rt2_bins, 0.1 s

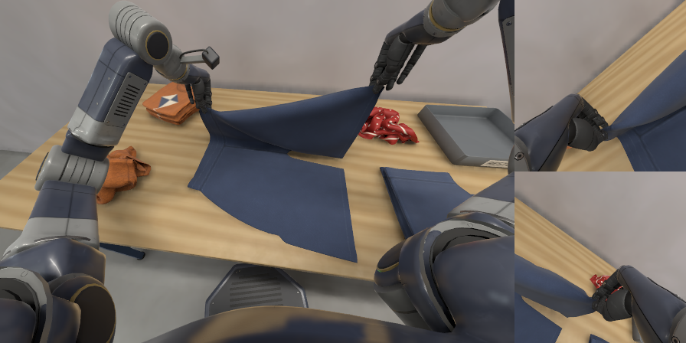R 459 -314 1083, 0 0 -100, 96 -29 0, 0, tips 15 38 125, 21 51 126, 5 52 126, -12 47 122, -27 49 110. L 578 98 975, 0 0 -100, -96 28 0, 0, tips 13 -36 125, 21 -51 126, 1 -51 125, -12 -47 122, -28 -49 110. Base. Head -6 54. Camera 106 -8 1282, 58 -6 -81, -10 -99 0

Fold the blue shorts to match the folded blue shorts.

0 128 128 128 128 128 128 255 128 128 128 128 128 128 128 128 128 128 128 128 128 128 128 128 128 128 128 128 128 255 128 128 128 128 128 128 128 128 128 128 128 128 128 128 128 128 128 128 128 128
